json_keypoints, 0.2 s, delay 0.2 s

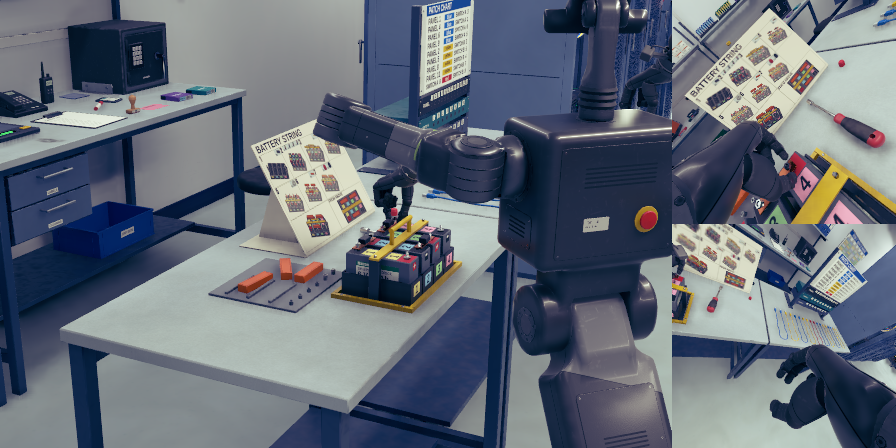R 370 -370 353, 1 0 -100, 99 17 1, 32, tips 15 24 124, 24 71 126, 6 70 125, -10 40 66, -22 39 60. L 555 147 116, 6 3 -100, -92 -39 -7, 10, tips 15 -29 124, 15 -65 125, 7 -43 70, -10 -41 61, -22 -40 55. Base. Camera -1399 940 792, 90 -30 -31, -31 -95 0
{"right": {"points": [369.1, -370.1, 472.6, 344.3, -374.6, 352.4, 395.3, -365.7, 352.7], "thumb": [14.7, 23.8, 124.2], "index": [24.1, 70.7, 125.6], "middle": [6.0, 70.4, 125.5], "ring": [-9.6, 40.1, 65.7], "little": [-21.5, 38.9, 59.6]}, "left": {"points": [547.8, 143.6, 235.8, 541.2, 140.7, 115.1, 568.9, 152.6, 117.1], "thumb": [15.2, -28.8, 124.3], "index": [15.0, -64.9, 125.3], "middle": [6.6, -43.0, 70.0], "ring": [-9.6, -41.2, 60.7], "little": [-21.6, -39.7, 54.8]}, "base": [0.0, 0.0, 0.000]}

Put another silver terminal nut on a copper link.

{"right": {"points": [369.0, -370.3, 472.6, 344.1, -374.7, 352.4, 395.2, -365.8, 352.7], "thumb": [14.8, 23.8, 124.8], "index": [24.1, 70.9, 125.7], "middle": [5.9, 70.3, 125.4], "ring": [-10.4, 40.2, 65.7], "little": [-21.2, 39.0, 59.1]}, "left": {"points": [547.2, 144.0, 253.8, 542.2, 141.8, 133.2, 566.9, 152.4, 135.0], "thumb": [15.3, -30.5, 124.3], "index": [15.0, -62.6, 125.4], "middle": [6.6, -43.2, 74.1], "ring": [-9.6, -40.0, 64.8], "little": [-21.6, -38.7, 58.7]}, "base": [-0.1, -0.2, 0.000]}
